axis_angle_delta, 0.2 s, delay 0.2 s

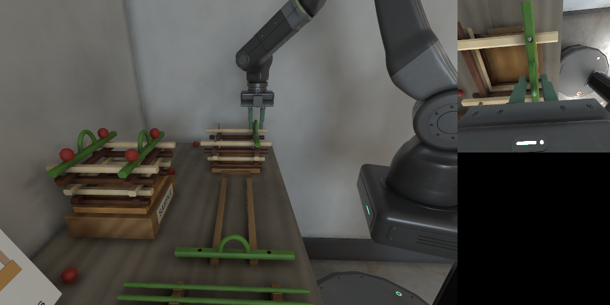R 513 -192 149, 0 0 -100, -96 -30 0, 27. Base. Camera 331 597 397, 31 -86 -40, -94 -34 -1

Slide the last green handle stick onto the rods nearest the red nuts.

position: -0.8 4.9 7.5; rotation: 0.00 -0.01 1.00 11.7
base: 0.0 0.0 0.0
